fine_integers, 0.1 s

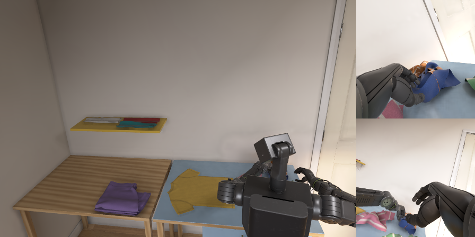R 456 -121 1035, 51 60 -61, 70 12 70, 31, tips 13 18 104, 18 61 105, 3 61 106, -11 61 102, -23 63 92. L 750 8 855, 33 -31 -89, -93 6 -37, 21, tips 13 -22 104, 18 -56 106, 3 -56 105, -10 -56 102, -23 -58 92. Base. Camera -947 55 1906, 87 33 -36, 34 -94 -5
45600,-12079,103491,15214,22687,13251,3084,1287,1778,10401,1762,6106,10496,332,6140,10555,-1067,6123,10203,-2309,6349,9186,75014,757,85521,-19966,22537,-7288,2117,1295,-2232,10420,1785,-5587,10562,336,-5631,10507,-1027,-5639,10222,-2349,-5839,9156,0,0,0

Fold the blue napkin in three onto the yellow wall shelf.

45612,-12063,103479,15214,22688,13252,3112,1282,1765,10401,1752,6172,10501,334,6137,10558,-1100,6149,10173,-2303,6352,9184,75155,436,84959,-19961,22531,-7289,2132,1309,-2222,10421,1782,-5622,10607,333,-5626,10510,-1029,-5634,10225,-2342,-5825,9155,2,-7,0
